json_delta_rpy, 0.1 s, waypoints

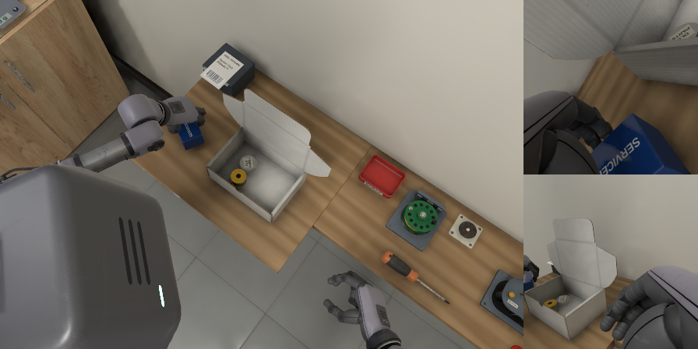R 440 -132 212, -30 61 -74, 81 57 14, 30, tips 15 24 124, 22 69 125, 5 69 125, -11 40 66, -27 38 60. L 434 468 63, 3 20 -98, -98 18 0, 55, tips 15 -12 124, 24 -81 125, 5 -82 125, -11 -40 59, -27 -38 54. Base. Camera 259 -103 1132, 23 28 -93, 80 -60 1

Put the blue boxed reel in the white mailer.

{"right": {"position": {"x": 0.6, "y": -0.3, "z": 0.7}, "rotation": {"roll": -0.8, "pitch": -0.2, "yaw": -0.4}, "thumb": {"thumb_x": 0.2, "thumb_y": 0.2, "thumb_z": 0.3}, "index": {"index_x": -0.1, "index_y": 0.2, "index_z": 0.0}, "middle": {"middle_x": 0.0, "middle_y": 0.2, "middle_z": 0.1}, "ring": {"ring_x": 0.0, "ring_y": 0.0, "ring_z": -1.6}, "little": {"little_x": 0.0, "little_y": 0.0, "little_z": -1.6}}, "left": {"position": {"x": 2.7, "y": -12.8, "z": 39.9}, "rotation": {"roll": -0.1, "pitch": -0.1, "yaw": 0.0}, "grip": 0.42, "thumb": {"thumb_x": 1.1, "thumb_y": -18.0, "thumb_z": -2.0}, "index": {"index_x": -1.0, "index_y": 9.4, "index_z": -0.9}, "middle": {"middle_x": 0.0, "middle_y": 10.5, "middle_z": -2.0}, "ring": {"ring_x": 0.0, "ring_y": -1.0, "ring_z": -2.0}, "little": {"little_x": 0.0, "little_y": -1.0, "little_z": -1.4}}, "base": {"forward": -0.1, "left": -0.2, "turn_left": 0.0}}
